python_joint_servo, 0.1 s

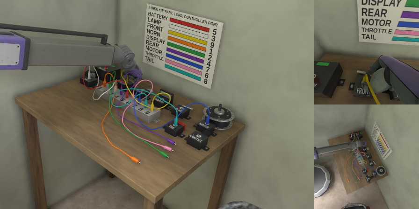R joints -9 76 335 25 -40 14, 937 228 52, -4 54 -84, 98 -12 -13, 0, tips 9 35 124, 17 55 121, 7 32 70, -8 29 64, -17 31 56. Torso joints 697. Base. Camera 103 -859 663, 61 63 -48, 75 -66 9
arm.servo_j([-0.151, 1.335, 0.335, 0.438, -0.701, 0.250])
arm.gripper.move(0.000)
arm.move_thumb(0.009, 0.035, 0.124)
arm.move_index(0.017, 0.055, 0.121)
arm.move_middle(0.007, 0.032, 0.070)
arm.move_ring(-0.008, 0.029, 0.064)
arm.move_little(-0.017, 0.031, 0.056)
torso.move(0.697)
base.move(0.000, 0.000, 0.000)

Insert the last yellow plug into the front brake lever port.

arm.servo_j([-0.153, 1.328, 0.337, 0.439, -0.692, 0.248])
arm.move_thumb(0.018, 0.067, 0.110)
arm.move_index(0.021, 0.035, 0.113)
arm.move_ring(-0.008, 0.028, 0.063)
arm.move_little(-0.017, 0.031, 0.057)
